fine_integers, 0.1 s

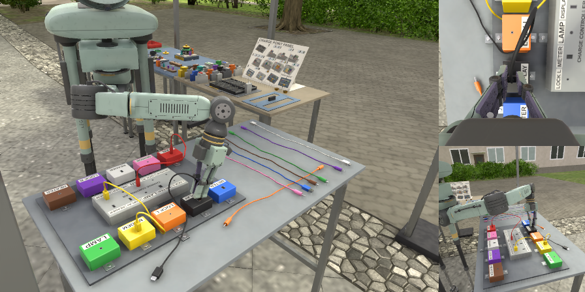R 732 169 80, 12 -31 -94, -94 -35 0, 17. Base. Camera 1465 -74 628, -82 34 -46, 37 93 3
73238,16886,8023,23965,-16661,4128,1660,0,0,0

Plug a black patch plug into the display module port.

73236,16886,6725,23989,-16644,4053,786,4,-4,1
